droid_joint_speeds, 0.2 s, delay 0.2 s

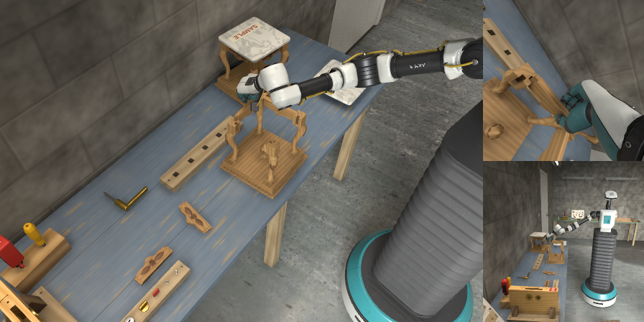R joints 14 56 75 14 -89 51, 348 -704 247, -31 -9 -95, 32 -95 -2, 12, tips 15 32 124, 21 60 125, 4 56 125, -12 53 121, -28 56 110. Torso joints 457. Base. Camera 1068 67 1268, -41 -46 -79, -75 66 0

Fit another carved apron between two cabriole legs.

[0.04, -0.07, -0.10, -0.08, 0.07, -0.03, 1.00, 0.000, 0.000, 0.000, 0.000, 0.000, 0.000, 0.000, 0.000, 0.000, 0.000, 0.000, 0.000, 0.000, 0.000, 0.000, 0.000, 0.000, 0.000, 0.00]
